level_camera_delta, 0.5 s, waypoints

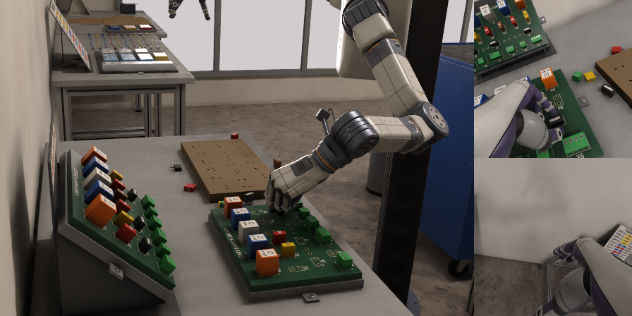R -144 227 1930, 0 100 0, -99 0 17, 96, tips 15 -12 123, 21 106 124, 4 106 125, -13 107 122, -28 104 102. L 110 512 1107, -12 94 32, 95 2 30, 8, tips 15 -31 124, 16 -64 126, 6 -44 70, -10 -42 61, -22 -40 55. Base. Camera 554, 1 35 94, 100 -4 0

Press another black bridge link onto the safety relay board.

L500487500500500500501t500500500i499501499m500499503r500500503l500500503 B500500500
